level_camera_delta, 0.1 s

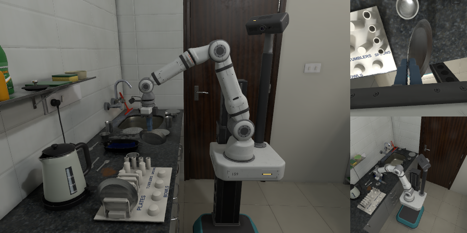R -136 379 1061, 2 100 3, 18 -3 98, 4. Base. Camera 1419, 0 29 96, 100 2 0

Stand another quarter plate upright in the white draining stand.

R487476438490498502501 B500500500
